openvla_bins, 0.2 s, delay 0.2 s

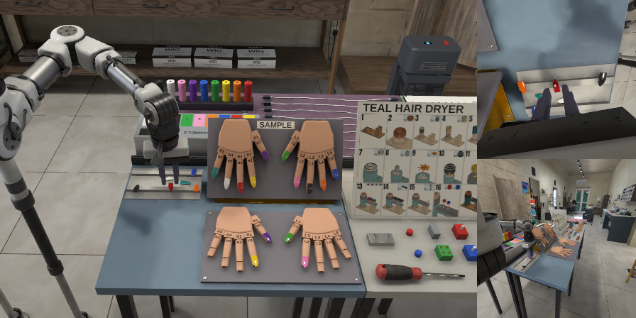R -185 54 1124, -2 77 64, -99 8 -12, 22. Base. Camera 1665, 2 -77 -64

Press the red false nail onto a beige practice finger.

128 131 131 128 128 128 52 128 128 128
